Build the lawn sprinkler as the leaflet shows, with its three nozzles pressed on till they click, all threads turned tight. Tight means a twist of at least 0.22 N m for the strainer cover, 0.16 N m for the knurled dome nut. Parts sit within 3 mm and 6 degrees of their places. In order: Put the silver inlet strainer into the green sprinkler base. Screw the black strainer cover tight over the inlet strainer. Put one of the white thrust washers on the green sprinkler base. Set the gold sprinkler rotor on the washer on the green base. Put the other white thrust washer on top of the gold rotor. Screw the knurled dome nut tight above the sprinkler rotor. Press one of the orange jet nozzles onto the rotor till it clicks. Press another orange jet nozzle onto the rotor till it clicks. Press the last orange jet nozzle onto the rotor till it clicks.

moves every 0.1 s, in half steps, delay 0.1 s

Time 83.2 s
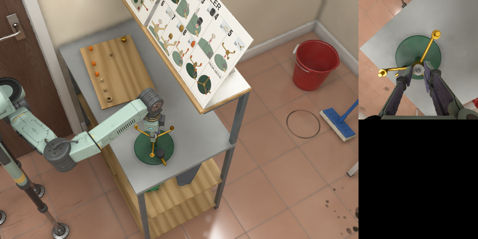C558 R481874461500600500511500599029e406829414

hold
hold
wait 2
R500480500
R498462504501498498500
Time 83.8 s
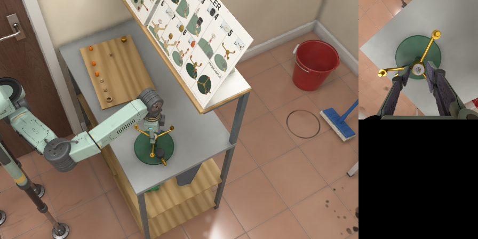C558 R481874461500600500511500599039e406829414

R493456525502496495500
R487466549504494491500
R480482581506490485500
R473494602509488480500
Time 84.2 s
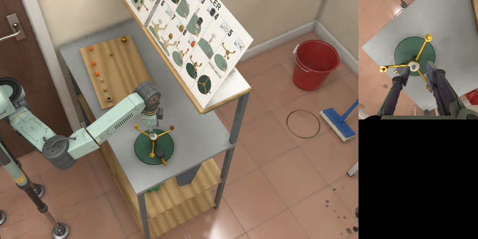C558 R479867466504600501509498600039e405826415

R469504613511486476500
R469508615511484474500
R469512613511482474500
R469512615510480474500
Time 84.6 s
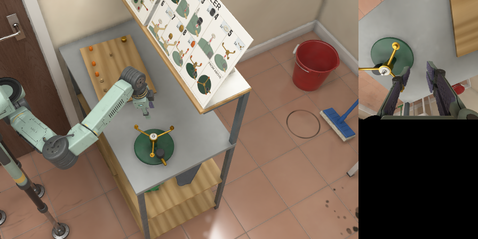C558 R474867488519598508498492600039e406827415

R469512615508480473500
R468512617507480475500
R470512612503480479500
R469512615500478480500
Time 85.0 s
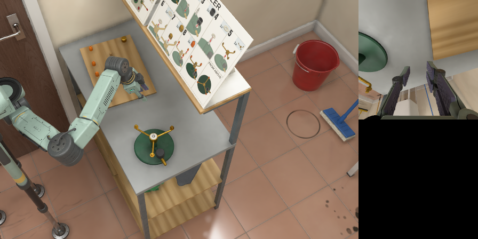C558 R467870511535592517483489598039e410827419

R467514614498478486500
R467514614495480491500
R468514613491480496500
R468514611489480500500
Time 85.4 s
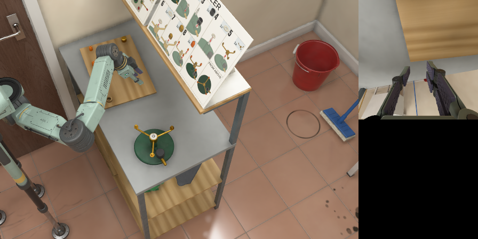C558 R461872534541589521468493594039e419825433

R466514612487480505500
R466512612486480511500
R466514612484480517500
R467516610483480519500
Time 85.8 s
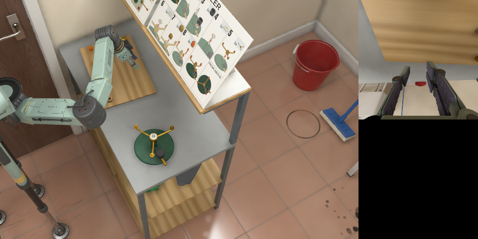C558 R454875557536592518455500589039e427822456

R464514611482480521500
R464514611484482521500
R464514611486482522500
R467518610488484523500
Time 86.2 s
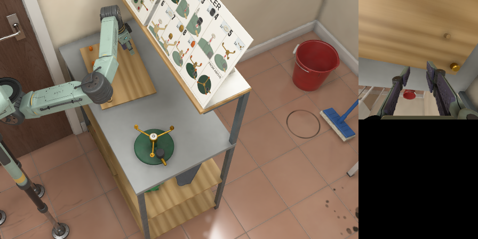C558 R447878580519598509443504582039e429824485

R466522605488486521500
R470528598490488517500
R478532575494492513500
R486532546497496507500
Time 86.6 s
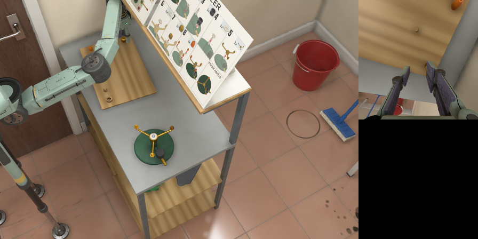C558 R440882602503600501434501575039e424830512

R495520522
hold
hold
hold
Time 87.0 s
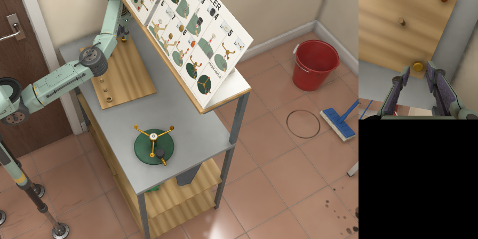C558 R438887608500600499433500574039e420834520

hold
R502514501
R502528501
R501536498
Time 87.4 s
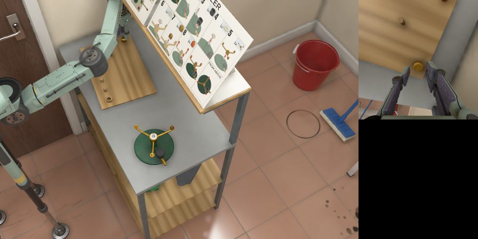C558 R438887608500600500433500574039e421834520

R501532498
hold
R500506500
hold
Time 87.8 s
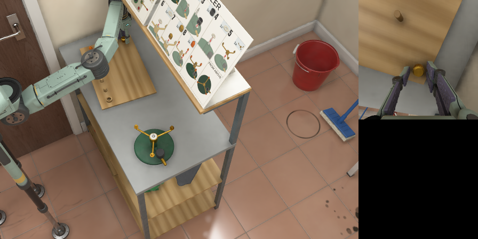C558 R438893608500600500433500574039e421837520

R500500500500500500473
hold
hold
hold
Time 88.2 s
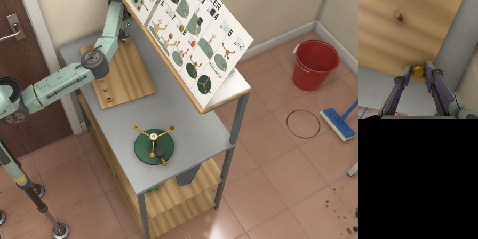C558 R438893608500600500433500574029e421837520

hold
hold
hold
hold
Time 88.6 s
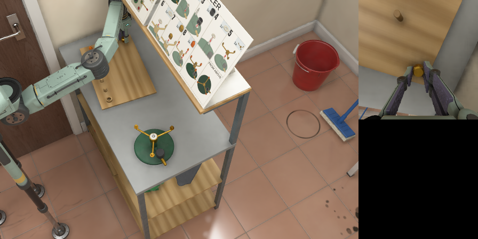C558 R438893608500600500433500574024e421837520

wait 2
R502484495501500498500
R505466485502502495500
R513456456506504492500
R523458429508506486500
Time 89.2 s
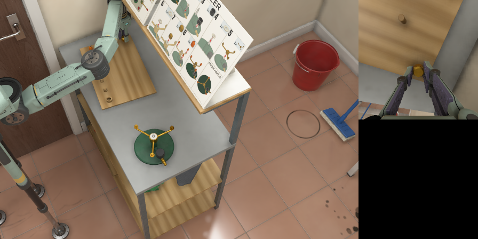C558 R438889606503600501433501575024e422835518

R531466405510508483500
R533470396511510481500
R532478394513512480500
R533482390514514478500
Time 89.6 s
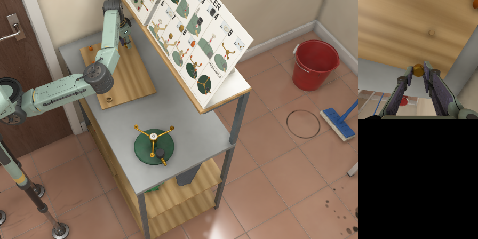C558 R445883587516598508438503579024e429828495

R533482392513514480500e502484367
R534482393513514480500
R534482393514514482500
R535484391514514484500
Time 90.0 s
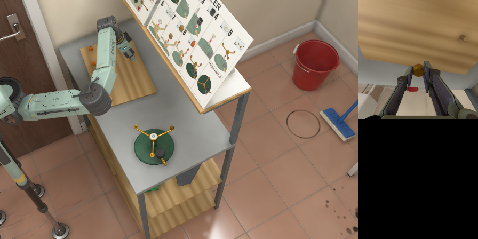C558 R451879565532593516447504585024e429824468

R533482392512514488500
R532484394510514491500
R533484392510516498500
R533484392507516503500
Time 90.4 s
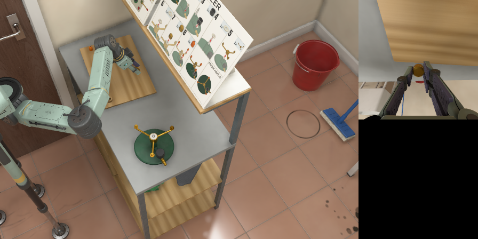C558 R458876543541589521456499590024e423823443

R533486392504514506500
R530486393501514512500
R531486391499516517500
R531484391497516521500
